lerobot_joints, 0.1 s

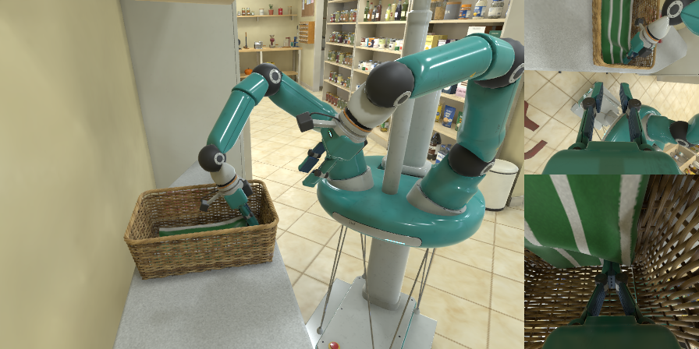R joints 16 38 91 -7 68 36, 453 -281 906, -29 30 -91, -71 -71 0, 0. L joints -26 35 73 15 65 -21, 519 -74 1143, 2 -57 -82, -65 -62 43, 28. Torso joints 557. Camera 1051 191 1426, -73 -53 -43, -58 82 -3
{"right_j1.pos": 15.7, "right_j2.pos": 37.9, "right_j3.pos": 90.7, "right_j4.pos": -6.8, "right_j5.pos": 67.6, "right_j6.pos": 35.8, "right_grip.pos": 0, "left_j1.pos": -25.6, "left_j2.pos": 35.3, "left_j3.pos": 73.2, "left_j4.pos": 14.5, "left_j5.pos": 64.8, "left_j6.pos": -20.7, "left_grip.pos": 29, "t1.pos": 556.7}

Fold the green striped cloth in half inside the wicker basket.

{"right_j1.pos": 15.5, "right_j2.pos": 37.5, "right_j3.pos": 92.4, "right_j4.pos": -6.9, "right_j5.pos": 66.7, "right_j6.pos": 36.1, "right_grip.pos": 0, "left_j1.pos": -25.6, "left_j2.pos": 35.4, "left_j3.pos": 73.0, "left_j4.pos": 14.5, "left_j5.pos": 64.9, "left_j6.pos": -20.6, "left_grip.pos": 29, "t1.pos": 556.3}
